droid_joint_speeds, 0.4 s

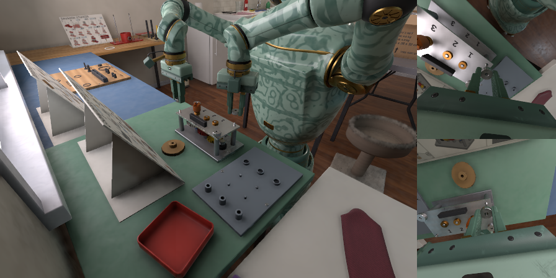R joints 135 28 -109 99 -96 97 -154, 523 -112 148, 1 0 -100, 18 -98 0, 23. L joints 149 21 -116 119 146 -79 140, 413 66 146, 0 1 -100, -58 82 1, 23. Torso joints 183. Base. Camera 791 510 461, -43 -68 -59, -84 54 -1

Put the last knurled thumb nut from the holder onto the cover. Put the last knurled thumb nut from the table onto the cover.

[-0.10, 0.00, -0.04, 0.03, -0.05, -0.11, -0.32, 0.83, 0.07, -0.11, -0.24, 0.05, -0.09, 0.33, 0.64, 0.83, 0.000, 0.000, 0.000, 0.000]
